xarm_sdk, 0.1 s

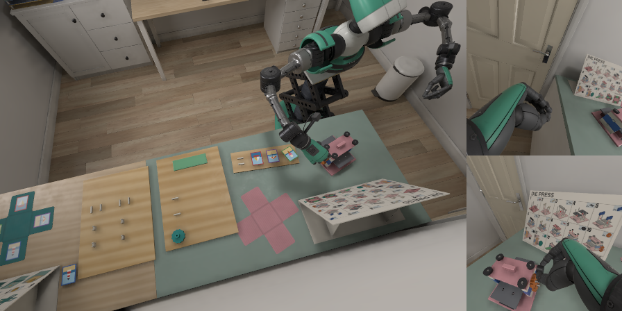R 529 -462 174, -7 65 -76, 99 10 0, 5, tips 15 32 124, 16 60 126, 6 45 62, -10 43 56, -22 41 51. L 504 121 179, 8 -81 -58, -99 -10 0, 0, tips 15 -41 124, 23 -50 125, 6 -49 125, -10 -41 61, -21 -41 55. Base. Camera 748 -967 1021, -40 16 -90, 44 90 -4
right.set_servo_cartesian([529.0, -462.1, 173.7, 180.0, -41.0, 95.9])
right.set_gripper_position(44)
right.move_thumb(15.0, 32.3, 124.3)
right.move_index(15.5, 59.6, 125.8)
right.move_middle(6.2, 45.0, 62.5)
right.move_ring(-10.0, 43.4, 55.6)
right.move_little(-21.8, 41.5, 50.9)
left.set_servo_cartesian([503.5, 121.3, 179.3, 179.8, -54.7, -84.0])
left.set_gripper_position(0)
left.move_thumb(15.2, -41.4, 123.6)
left.move_index(23.4, -50.2, 125.2)
left.move_middle(6.0, -49.5, 125.0)
left.move_ring(-10.3, -41.4, 60.6)
left.move_little(-21.3, -40.6, 54.6)
base.move(0.0, 0.0, 0.0)

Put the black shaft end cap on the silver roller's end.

right.set_servo_cartesian([529.9, -458.1, 152.6, 180.2, -40.1, 94.9])
right.set_gripper_position(0)
right.move_thumb(15.7, 40.6, 122.2)
right.move_index(16.7, 50.7, 123.1)
right.move_middle(6.1, 45.2, 63.2)
right.move_ring(-10.1, 43.7, 55.3)
right.move_little(-21.4, 41.4, 50.9)
left.set_servo_cartesian([503.9, 108.9, 175.5, 179.8, -54.7, -84.0])
left.move_thumb(15.3, -43.8, 122.9)
left.move_index(22.8, -48.1, 124.4)
left.move_middle(6.5, -48.0, 124.1)
left.move_ring(-10.5, -41.7, 60.6)
left.move_little(-20.5, -40.3, 53.6)
base.move(0.0, 0.4, 0.0)
